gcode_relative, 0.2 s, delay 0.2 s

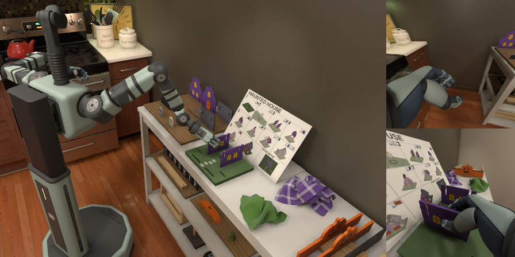R 450 -584 85, 65 -32 -69, -41 -91 3, 16, tips 13 28 104, 19 56 105, 3 56 104, -10 61 103. L 470 435 129, 12 -69 -71, -98 -18 1, 33, tips 13 -16 104, 18 -62 105, 3 -63 105, -10 -63 102. Base. Camera -637 -1173 943, 70 47 -54, 57 -82 3

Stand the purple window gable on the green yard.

T1 G91 G1 X-3.6 Y3.9 Z21.8 A0.0 B0.1 C1.5 S34.5
T1 M100 (index) 0.3 -1.2 0.1
T1 M100 (middle) 1.0 -0.9 -0.2
T1 M100 (ring) 0.0 -1.7 0.0
T2 G91 G1 X0.5 Y0.5 Z0.4 A0.0 B-0.2 C0.3 S33.7
